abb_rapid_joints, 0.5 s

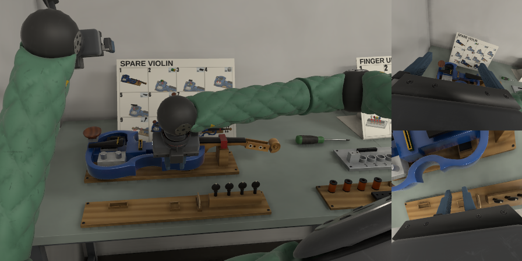R joints 74 16 -87 103 -130 99 106, 742 107 967, 40 -16 -90, -38 -92 -1, 26. L joints 39 38 -9 123 -131 75 16, 805 291 1283, 85 -39 -36, -40 -92 6, 110. Torso joints 743. Base. Camera 16 451 1503, 77 -43 -47, -48 -88 1
T_ROB_R: MoveAbsJ [74.2,16.4,-86.6,103.5,-130.2,99.5,106.3], vmax, fine, tool0;
T_ROB_R: g_MoveTo 25.6;
T_ROB_L: MoveAbsJ [38.7,37.9,-9.0,122.7,-131.4,74.8,16.2], vmax, fine, tool0;
T_ROB_L: g_MoveTo 110.0;
Set_torso [743.1];
Set_base [0.0,0.0,0.0];

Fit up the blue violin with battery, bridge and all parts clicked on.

T_ROB_R: MoveAbsJ [71.1,20.4,-88.2,112.8,-132.1,101.9,111.3], vmax, fine, tool0;
T_ROB_L: MoveAbsJ [38.6,37.9,-9.0,122.6,-131.4,74.7,16.1], vmax, fine, tool0;
